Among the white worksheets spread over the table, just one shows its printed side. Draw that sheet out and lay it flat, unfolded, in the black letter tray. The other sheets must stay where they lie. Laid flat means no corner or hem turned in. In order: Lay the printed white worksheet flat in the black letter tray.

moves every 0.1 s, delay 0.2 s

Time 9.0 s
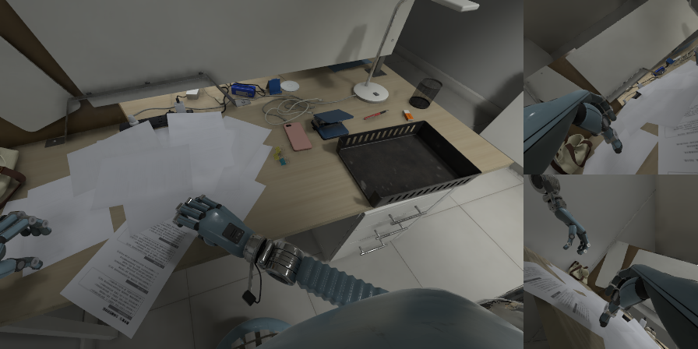C552 R460631308442576528432435534045t516558628i525620627m506620627r489621622l473623606e576608253 L384612292496592539510539409048t516443628i525379627m506379627r489378622l473375606e398561170

R518504462502496505500 L489496500
R512503474501497503500 L497499500
R506502487
R502501496500499501500
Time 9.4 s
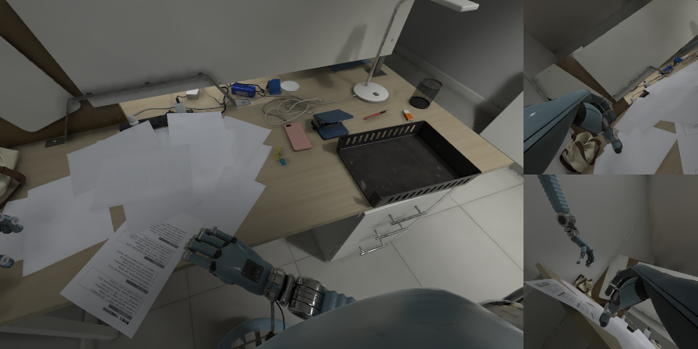C552 R468632290434570527435429527045t516558628i525620627m506620627r489621622l473623606e587603243 L375608291496591540511541409048t516443628i525379627m506379627r489378622l473375606e395555171

hold
hold
R494504499
R487509498
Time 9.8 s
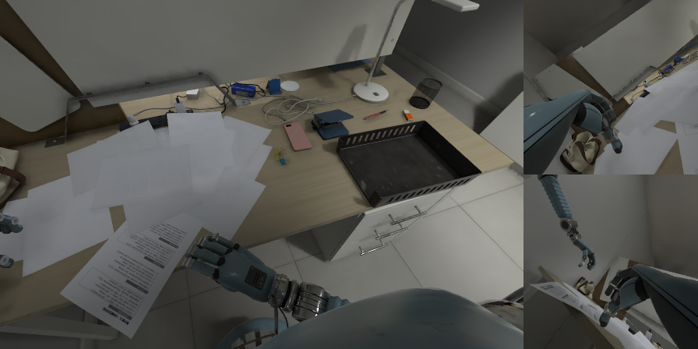C552 R469632287433569527436428525045t516558628i525620627m506620627r489621622l473623606e588602242 L375608291495591540511541409048t516443628i525379627m506379627r489378622l473375606e395555171

R476514496500502500500
R469520493500503499500
R465522492500503499500
R464522493500503500500
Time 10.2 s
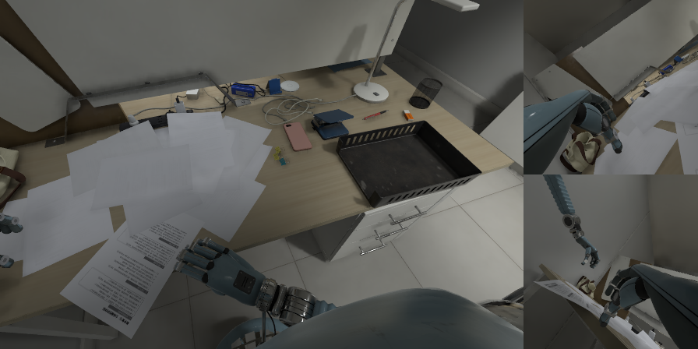C552 R461637286433569528436428527045t516558628i525620627m506620627r489621622l473623606e582605241 L375608291495591540511541409048t516443628i525379627m506379627r489378622l473375606e395556171

R466519495500502500500
R469515498
R474509503500501499500
R480503507
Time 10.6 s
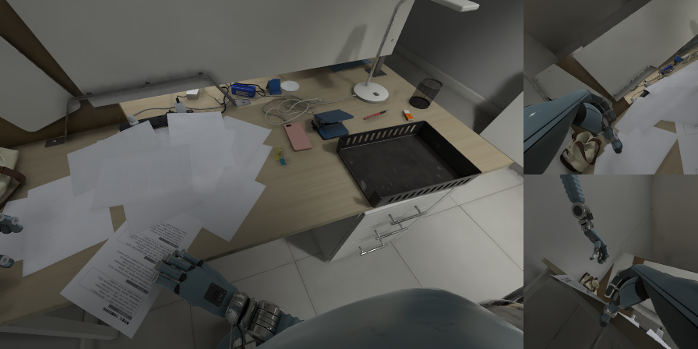C552 R446646284434569530437428529045t516558628i525620627m506620627r489621622l473623606e565611237 L375608291495591540511541409048t516443628i525379627m506379627r489378622l473375606e395556171

R490501505e493502513
R497500502e503500519
Re507500519
Re506500520
